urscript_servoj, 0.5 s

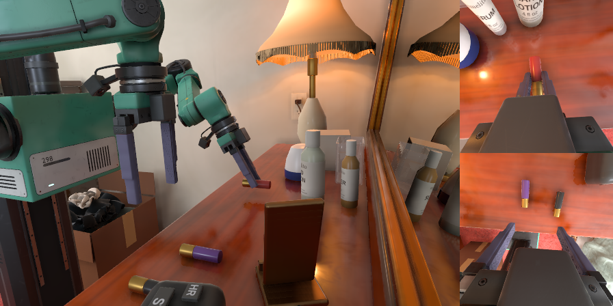R joints 121 42 -104 87 -68 98 -136, 432 -127 937, 0 0 -100, 0 -100 0, 80. L joints -29 120 25 138 74 -54 74, 476 210 838, 48 -1 -88, -1 -100 1, 19. Torso joints 593. Camera 713 -472 1076, -39 89 -22, 92 39 -5
servoj([2.1093, 0.7256, -1.8128, 1.5102, -1.1815, 1.7187, -2.3759]) # right
rq_move(0) # right
servoj([-0.4997, 2.0994, 0.4410, 2.4065, 1.2830, -0.9442, 1.2877]) # left
rq_move(196) # left
set_torso([0.593])

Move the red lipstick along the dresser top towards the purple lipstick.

servoj([-0.4643, 2.0941, 0.4616, 2.4041, 1.3443, -0.9561, 1.2254]) # left
rq_move(211) # left
